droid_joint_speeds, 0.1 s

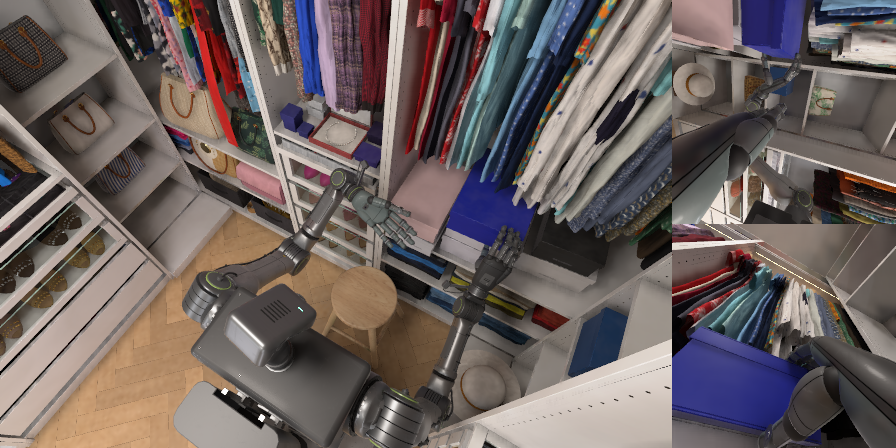R joints 14 13 98 36 17 -11, 743 -312 953, 99 12 0, 3 -20 98, 110, tips 18 -3 149, 25 123 147, 5 127 146, -15 131 141, -33 122 123. L joints 42 6 90 110 -97 87, 541 -4 1091, -70 -52 49, -21 80 56, 36, tips 66 -123 88, 32 -171 115, 5 -182 121, -21 -172 116, -47 -144 105. Torso joints 637. Camera -23 -242 2107, 42 31 -86, 52 -85 -5

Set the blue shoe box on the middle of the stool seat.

[0.00, 0.00, 0.00, 0.00, 0.00, 0.00, 0.17, -0.001, 0.072, -0.010, 0.001, -0.076, 0.032, 0.000, -0.079, 0.024, 0.000, 0.000, 0.000, -0.007, -0.029, 0.014, 0.00, 0.00, 0.00, 0.00, 0.00, 0.00, 0.69, 0.000, 0.000, 0.000, 0.000, 0.000, 0.000, 0.000, 0.000, 0.000, 0.000, 0.000, 0.000, 0.000, 0.000, 0.000, 0.000]
